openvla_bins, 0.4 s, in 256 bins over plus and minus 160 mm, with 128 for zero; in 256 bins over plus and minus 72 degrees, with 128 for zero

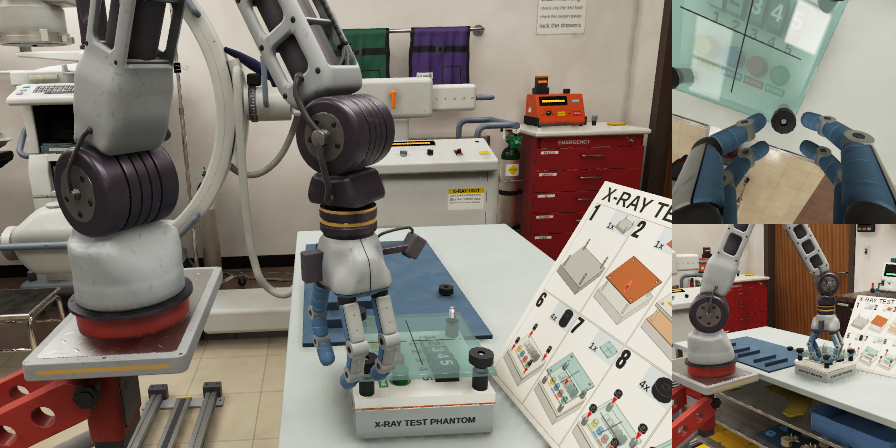R 18 152 606, 3 96 26, 42 23 -88, 38, tips 18 -27 146, 18 27 146, -18 26 146, -18 -26 147. Base. Camera 405, -3 -96 -26

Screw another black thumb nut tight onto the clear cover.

138 129 121 126 41 104 76 128 128 128 128 128 128 128 128 128 128 128 128 128 128 128
